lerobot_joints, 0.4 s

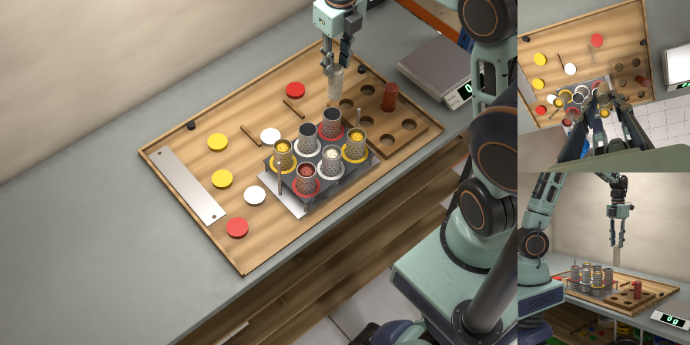R joints 18 18 15 97 -6 66 0, 499 -49 260, 0 -1 -100, -1 -100 1, 34. Torso joints 402. Base. Camera -191 656 1286, 46 -32 -83, -62 -78 -5
{"j1.pos": 18.2, "j2.pos": 17.6, "j3.pos": 15.5, "j4.pos": 96.9, "j5.pos": -5.6, "j6.pos": 66.3, "j7.pos": -0.4, "grip.pos": 25, "t1.pos": 402.4, "forward.pos": 0.0, "left.pos": 0.0, "turn_left.pos": 0.0}

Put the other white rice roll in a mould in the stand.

{"j1.pos": 10.4, "j2.pos": 14.5, "j3.pos": 18.5, "j4.pos": 99.7, "j5.pos": -5.1, "j6.pos": 67.1, "j7.pos": 10.3, "grip.pos": 23, "t1.pos": 402.4, "forward.pos": -0.1, "left.pos": 0.0, "turn_left.pos": 0.0}
